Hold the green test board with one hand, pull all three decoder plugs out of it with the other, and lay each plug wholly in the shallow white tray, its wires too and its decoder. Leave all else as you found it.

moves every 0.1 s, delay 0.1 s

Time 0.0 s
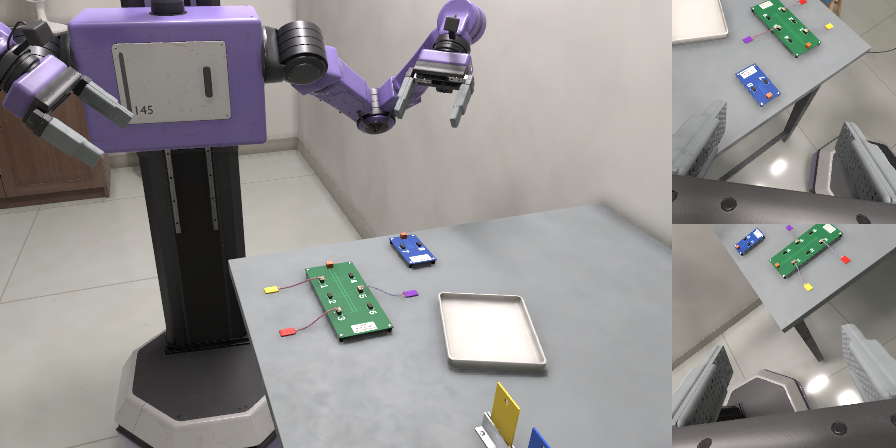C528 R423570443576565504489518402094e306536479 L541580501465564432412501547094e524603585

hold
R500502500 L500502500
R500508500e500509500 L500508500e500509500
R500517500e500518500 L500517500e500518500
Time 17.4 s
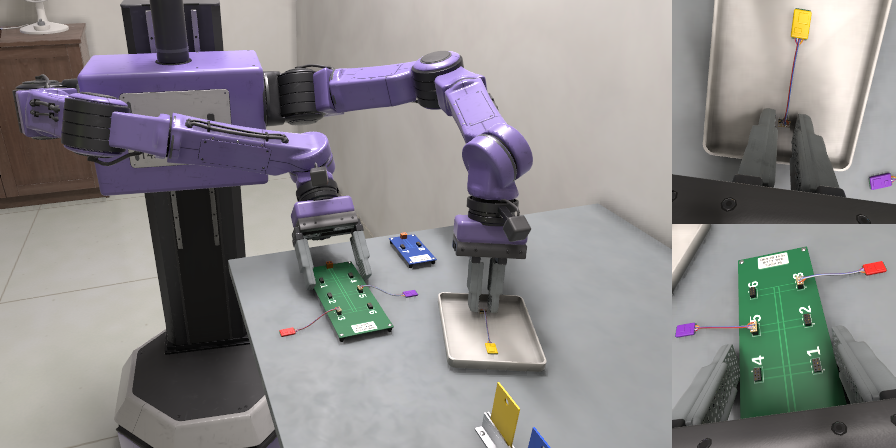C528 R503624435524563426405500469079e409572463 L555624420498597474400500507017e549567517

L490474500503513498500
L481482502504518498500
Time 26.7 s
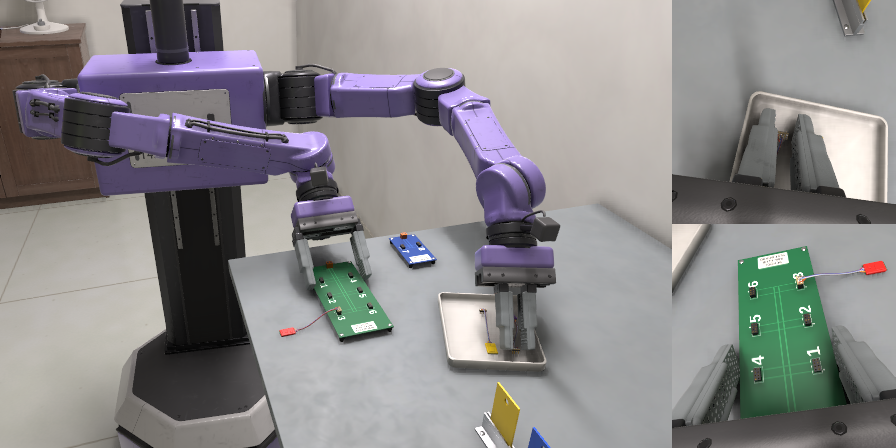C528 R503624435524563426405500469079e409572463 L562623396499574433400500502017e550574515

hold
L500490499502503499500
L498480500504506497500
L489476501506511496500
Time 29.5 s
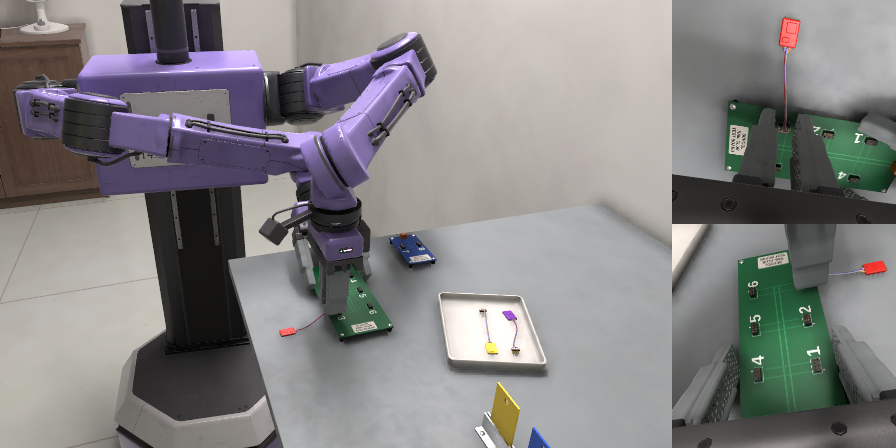C528 R503624435524563426405500469079e409572463 L501622416500600499469501595017e530556494

hold
hold
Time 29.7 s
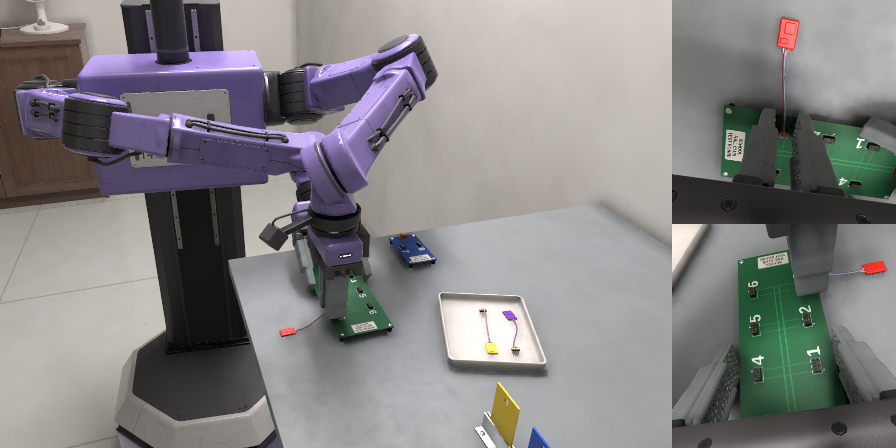C528 R503624435524563426405500469079e409572463 L501624416500600499469501595017e530556494

hold
L501502499501500500483
hold
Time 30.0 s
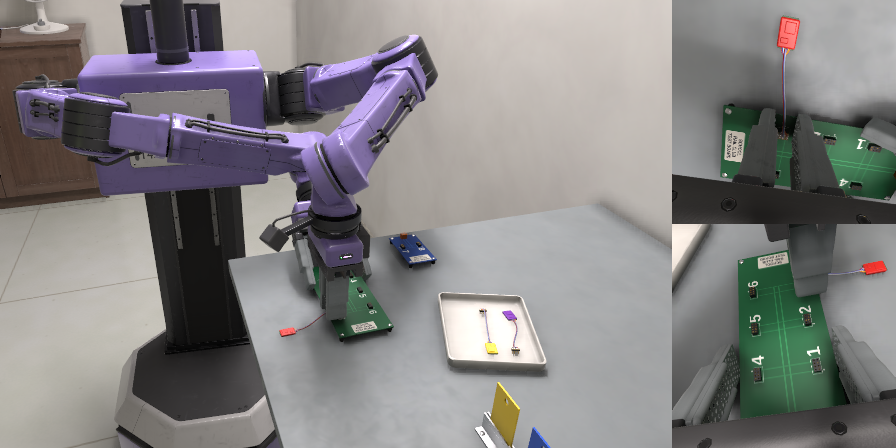C528 R503624435524563426405500469079e409572463 L501624416499600499469501595017e530556494

hold
hold
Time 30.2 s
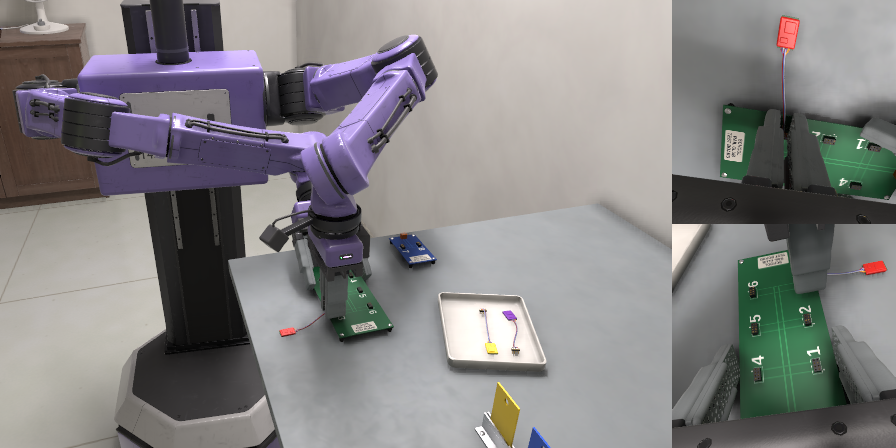C528 R503624435524563426405500469079e409572463 L501624416500600499469501595009e530556494

L501500498
L501498498
L501494498
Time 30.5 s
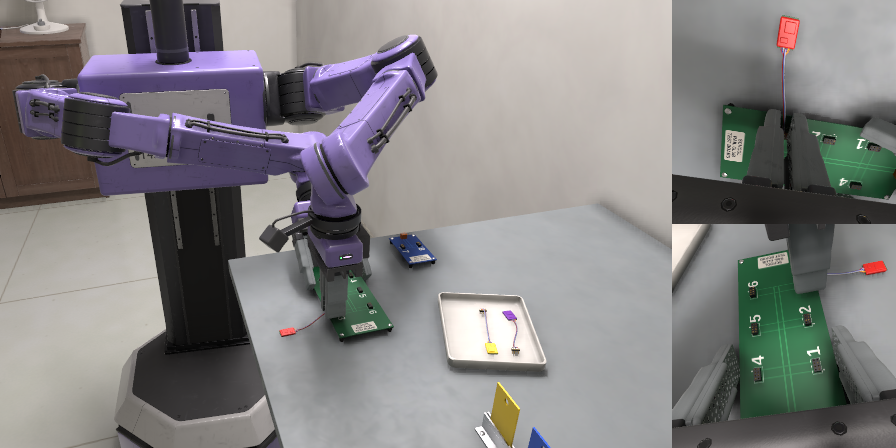C528 R503624435524563426405500469079e409572463 L501624416500600500469500595009e530556494

L501490498
L501488498
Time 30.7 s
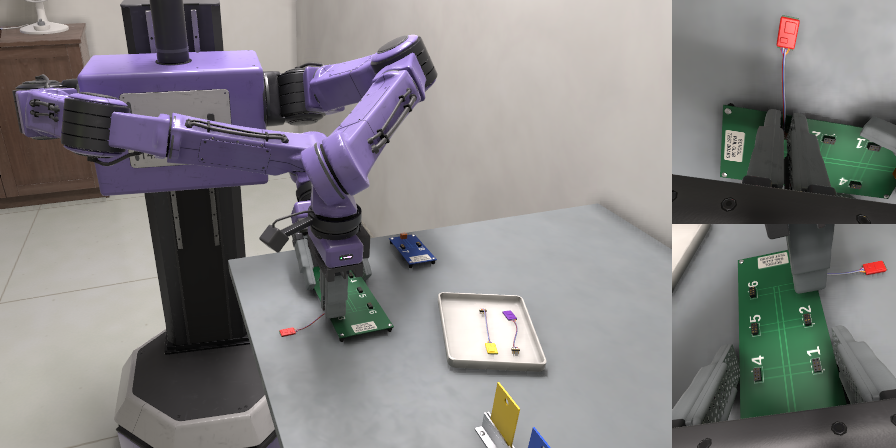C528 R503624435524563426405500469079e409572463 L501623416499600500469500595009e530556494

hold
L501500499500500500500
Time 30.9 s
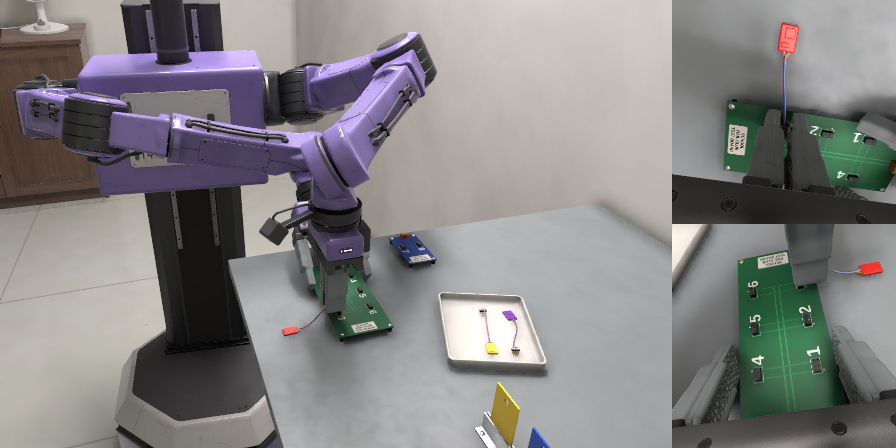C528 R503624435524563426405500469079e409572463 L501620416500600499469501595009e529555494

hold
hold
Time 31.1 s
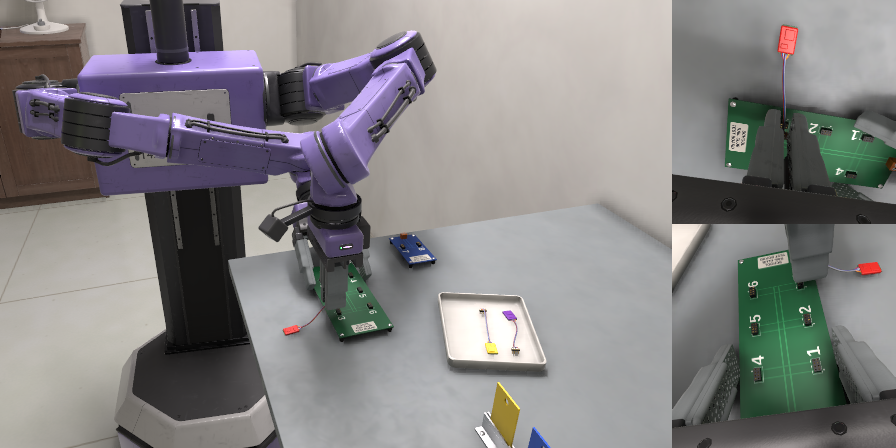C528 R503624435524563426405500469079e409572463 L501620416500600499469501595009e529555494

hold
R500506500501500500500 L500490496499495501500
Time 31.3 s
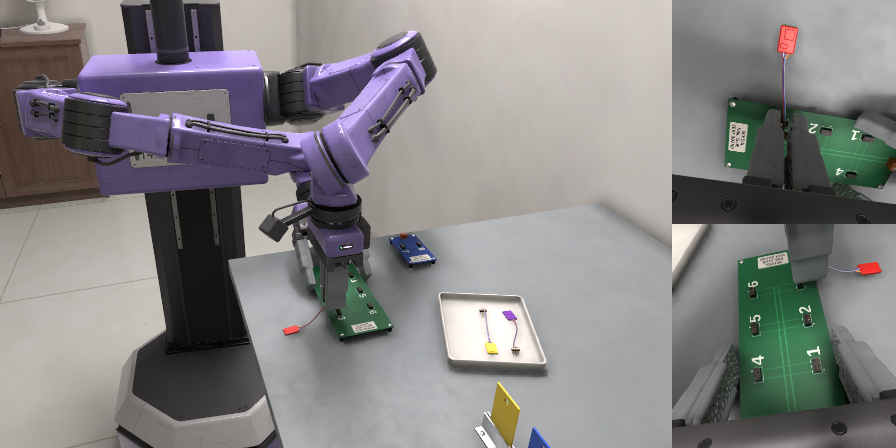C528 R503624435524563426405500469079e409572463 L501620416500600499469501595009e529555494

R500501500500500500500 L500479493498490502500
R500500500 L500465489496485504500
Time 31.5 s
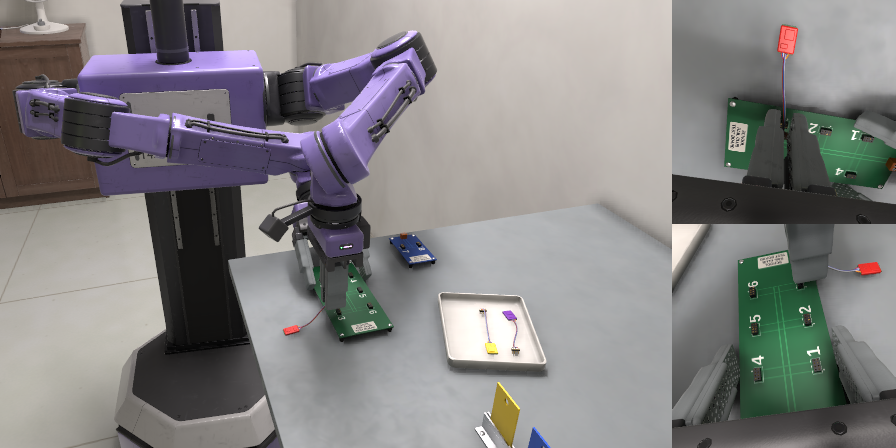C528 R503624435524563426405500469079e409571463 L501618415499600498465501594009e529554495

L500460489496482504500
L505461489495480504500
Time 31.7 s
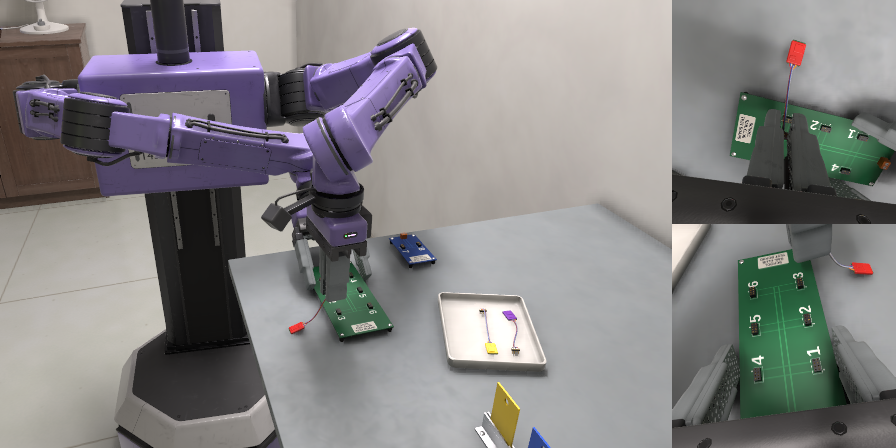C528 R503624435524563426405500469079e409571463 L501612413497600496457502590009e529552496

L512469490495480504500
L523481491495480505500
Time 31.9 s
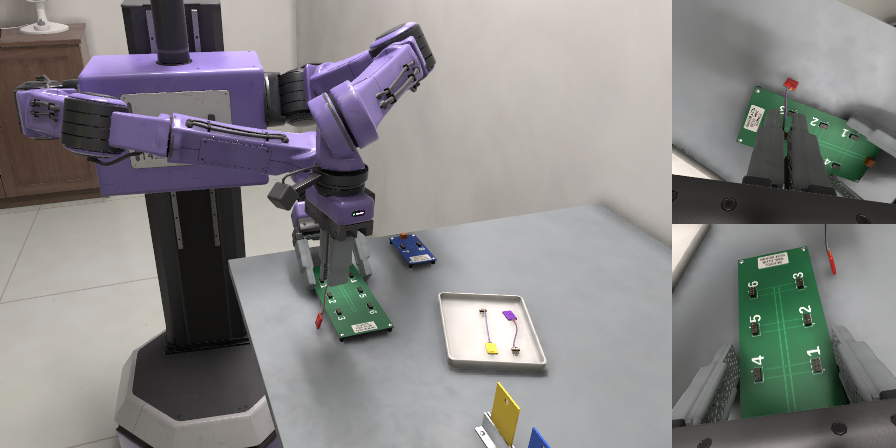C528 R503624435524563426405500469079e409571463 L502605412495600492445504584009e528550496

L532491492495480505500
R500500500499500500500 L539499492495480505500
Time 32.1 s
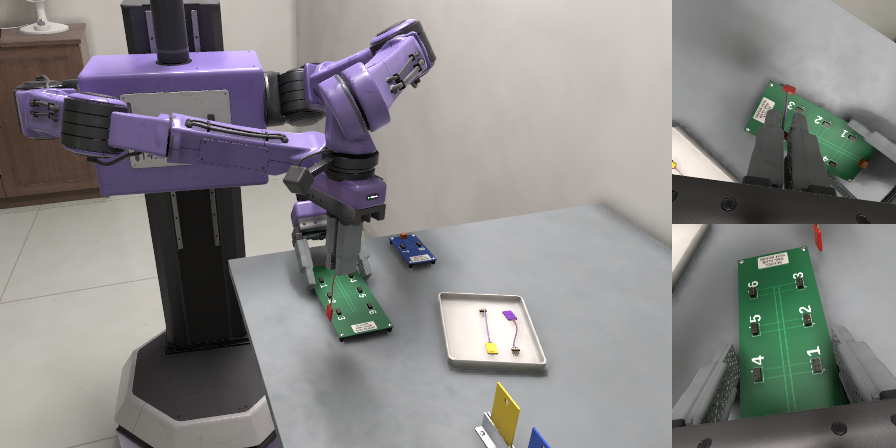C528 R503624435524563426405500469079e409571463 L506601410493599488435504576009e530551498

L542502492495480504500
L542502492495480504500
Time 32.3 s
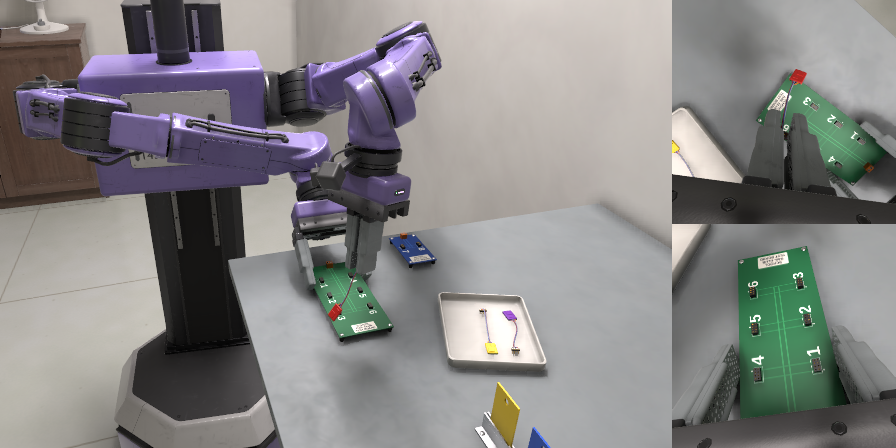C528 R503624435524563426405500469079e409571463 L513601408492598485426504567009e533552500

L542502493494480504500
L543502493494479504500
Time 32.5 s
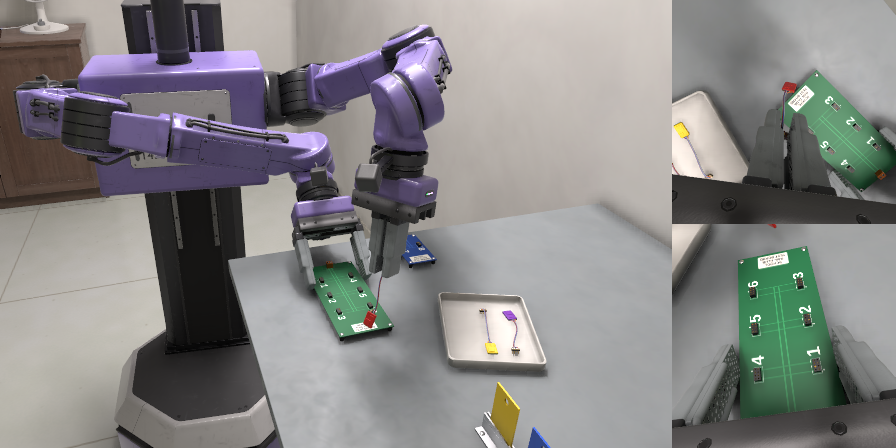C528 R503624435524563426405500469079e409571463 L521601407491598481418504557009e535554501

L543502493495479504500
L543502492495480504500
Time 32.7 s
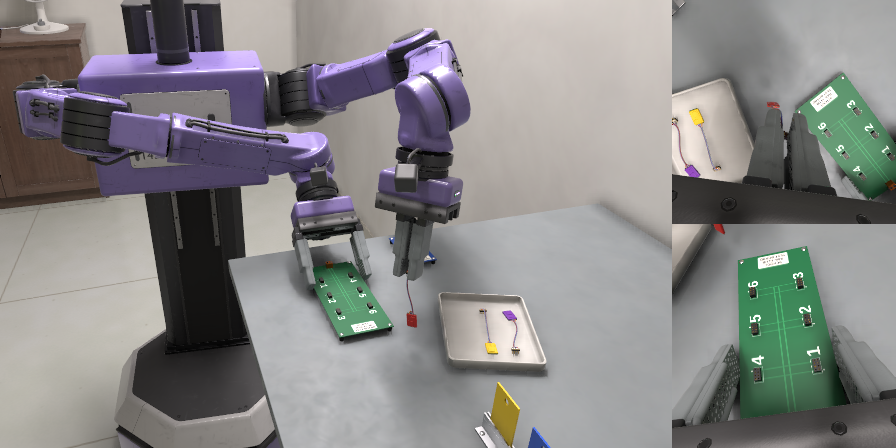C528 R503624435524563426405500469079e409571463 L529602406491597476411504546009e537556503

L542502492495481504500
L537502493495483503500
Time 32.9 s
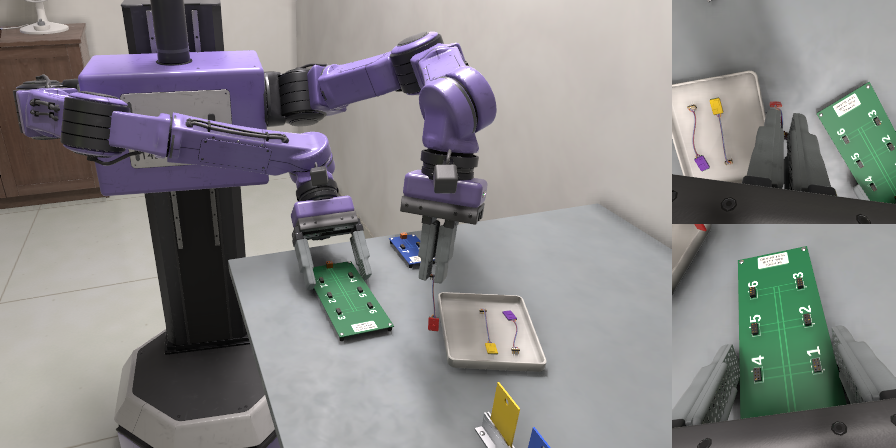C528 R503624435524563426405500469079e409571463 L537602404492596472406502534009e539557503

L530501495496485503500
L518501497
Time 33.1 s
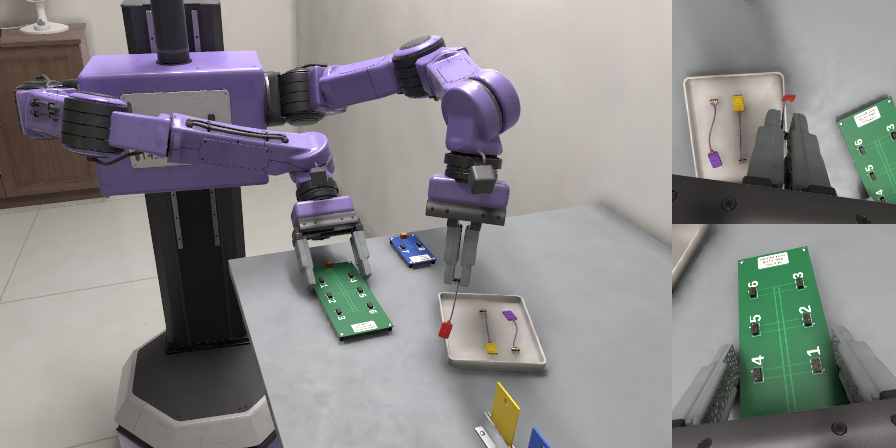C528 R503624435524563426405500469079e409571463 L544602403493595468403501524009e539558504

hold
hold
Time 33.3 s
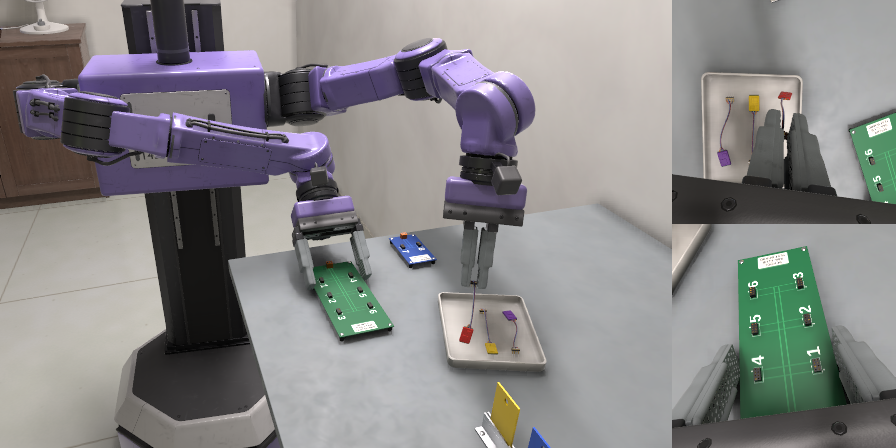C528 R503624435524563426405500469079e409571463 L547603403493594467402500518009e540559504

L500500500
hold
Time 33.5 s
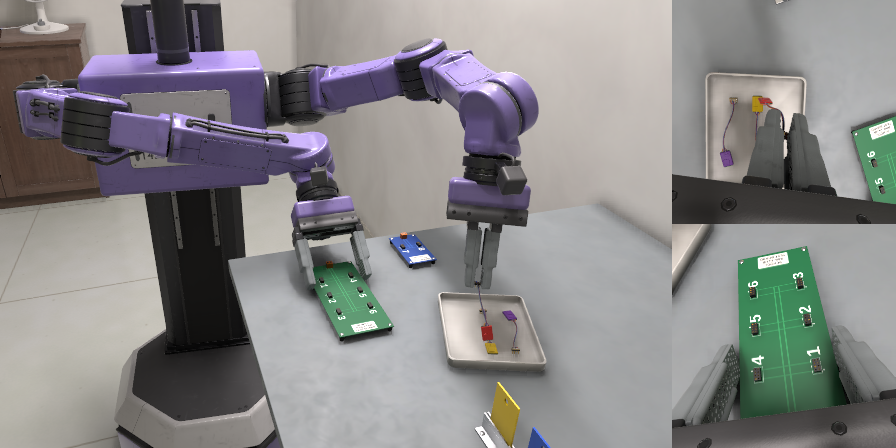C528 R503624435524563426405500469079e409571463 L547603403494594467402500518009e540559504

hold
L499500500500499500500
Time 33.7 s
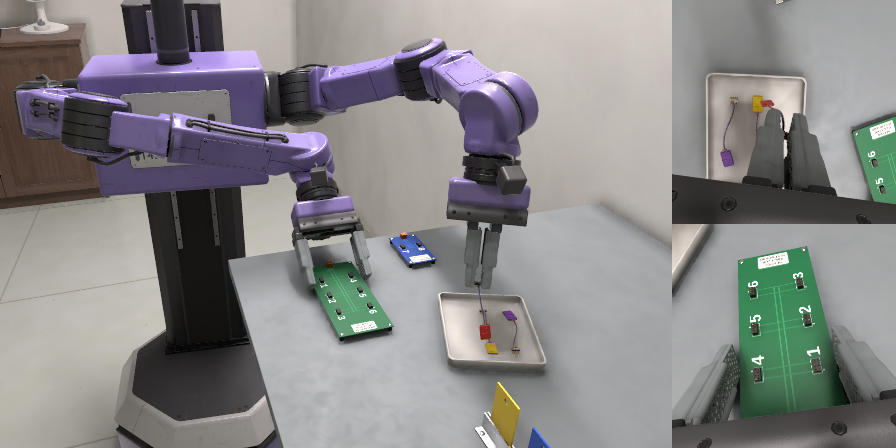C528 R503624435524563426405500469079e409571463 L547603403494594467402500519009e540559504

L499501500
L500509500
